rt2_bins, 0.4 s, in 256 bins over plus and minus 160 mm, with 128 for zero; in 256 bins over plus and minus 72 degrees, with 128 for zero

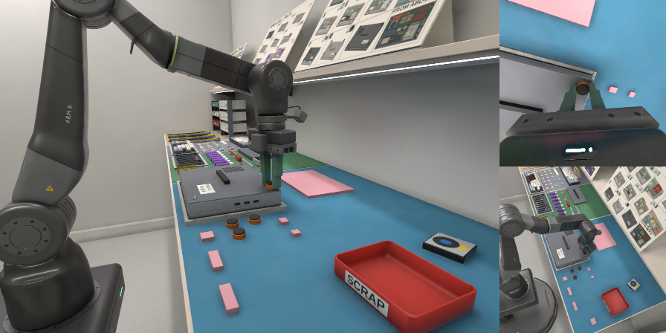R 538 -12 66, 0 0 -100, 37 -93 0, 24. Base. Camera 322 -582 256, 27 93 -24, 96 -29 -3

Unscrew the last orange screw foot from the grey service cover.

0 128 128 128 128 128 215 208 128 128 128
